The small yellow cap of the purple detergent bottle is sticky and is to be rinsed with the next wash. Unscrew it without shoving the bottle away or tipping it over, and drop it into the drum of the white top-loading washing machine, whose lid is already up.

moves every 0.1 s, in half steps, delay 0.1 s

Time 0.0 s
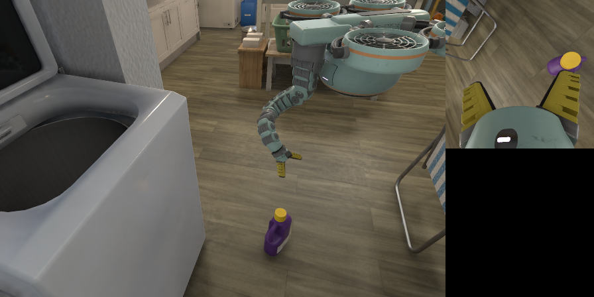C539 R573722485558577474429532437087e552674537

hold
R497500495506518492500
R493502487515546478500
R489506481525568466500
R488510480532580457500
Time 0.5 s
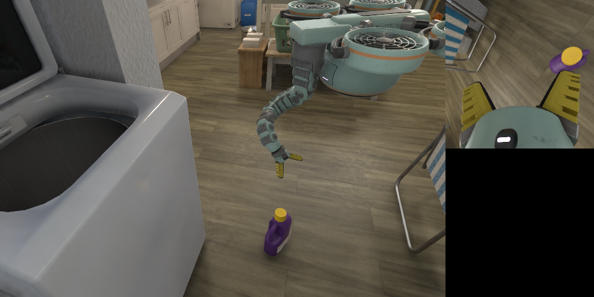C539 R572722482559573467421544457087e552675538

R490510477536584449500
R490512474538586443500
R488514473539588439500
R490516471538586436500
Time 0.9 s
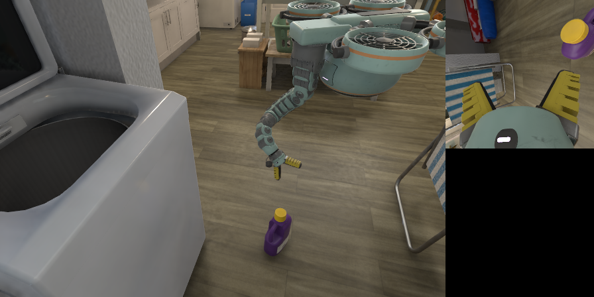C539 R569725477559562448438576520087e556680540

R490518471537584432500
R488520470536584429500e535530498
R488522470533582427500
R488524467530582424500
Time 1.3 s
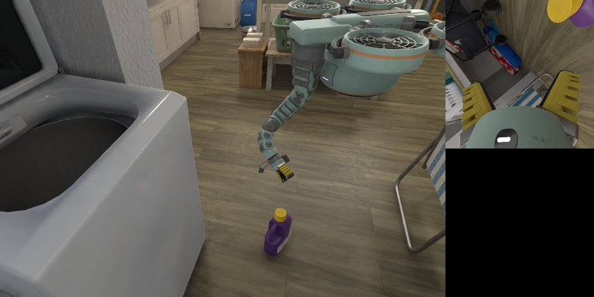C539 R567729471549551429508578562087e561686540

R488524467526580423500
R487526469524580422500
R487530472520580421500
R487530472516580423500
